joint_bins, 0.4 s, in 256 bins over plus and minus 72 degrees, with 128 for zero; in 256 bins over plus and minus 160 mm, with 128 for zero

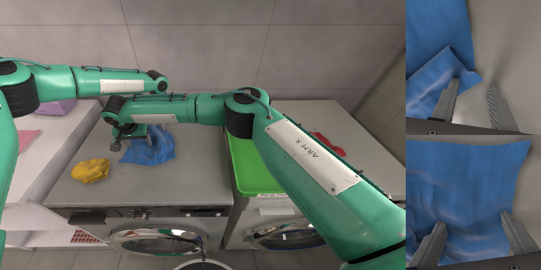R joints 90 -19 -100 61 81 -78 78, 582 257 15, 24 1 -97, -7 100 0, 70. L joints 102 25 -119 76 106 -70 -64, 700 176 14, 1 2 -100, 94 -34 0, 36. Torso joints 568. Base. Head 0 45. Camera 136 1 511, 71 0 -71, 0 -100 0

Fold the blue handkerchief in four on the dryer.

128 127 128 127 128 128 128 162 128 130 128 132 127 129 130 18 127 128 128 128 128 128
